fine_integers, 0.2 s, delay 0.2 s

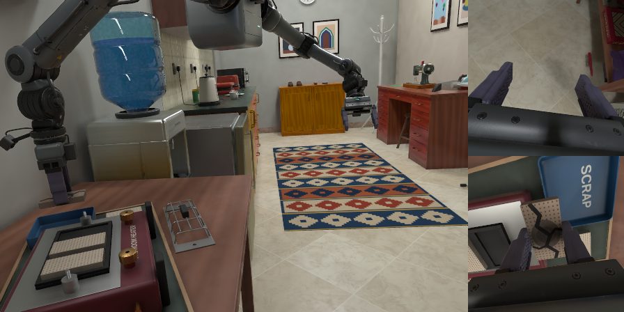R -217 -629 133, 1 0 -100, -61 79 0, 46. L 442 140 140, 14 -73 -67, -99 -16 -3, 94. Base. Camera 403 -1167 378, -33 91 -25, 94 32 -8
-21657,-62870,13277,-10058,29690,-6,4604,44240,13951,13960,18892,-16194,8614,9400,0,0,0

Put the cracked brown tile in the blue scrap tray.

-27521,-59476,8054,-10034,29742,-15,4119,44314,13910,13964,18890,-16193,8625,9400,7,4,0
